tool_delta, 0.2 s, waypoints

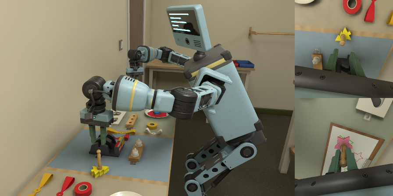R -77 446 1507, 1 100 0, -94 1 -34, 13. L -174 443 752, 1 100 0, -96 1 30, 30. Base. Camera 575, 1 34 94, 100 -2 0

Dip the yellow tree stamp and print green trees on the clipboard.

R499499500500500500487 L499500499500500500500 B501506508
